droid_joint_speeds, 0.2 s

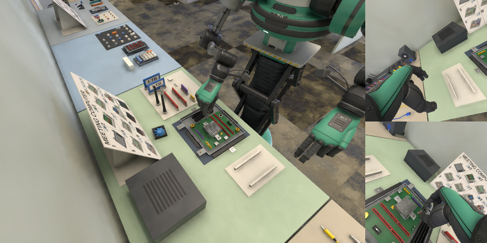R joints 20 19 -45 115 -1 -84 45, 437 -26 102, 6 1 -100, 99 8 6, 5, tips 15 33 124, 16 61 125, 6 45 63, -10 43 56, -22 42 51. L joints -7 57 12 129 49 -78 26, 413 329 212, 0 -1 -100, -100 1 0, 68, tips 15 -5 125, 23 -88 126, 6 -89 126, -10 -40 66, -21 -39 59. Torso joints 382. Base. Camera 846 295 703, -39 -47 -79, -72 69 -5

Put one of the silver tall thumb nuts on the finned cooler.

[-0.10, 0.02, -0.09, -0.20, -0.11, 0.27, 0.10, 1.00, 0.000, 0.000, 0.000, 0.000, 0.000, 0.000, 0.000, 0.000, 0.000, 0.000, 0.000, 0.000, 0.000, 0.000, 0.000, 0.00, 0.00, 0.01, 0.00, 0.00, 0.00, -0.01, 0.29, 0.000, 0.000, 0.000, 0.000, 0.000, 0.000, 0.000, 0.000, 0.000, 0.000, 0.000, 0.000, 0.000, 0.000, 0.000, -0.001, 0.000, 0.000, 0.00]
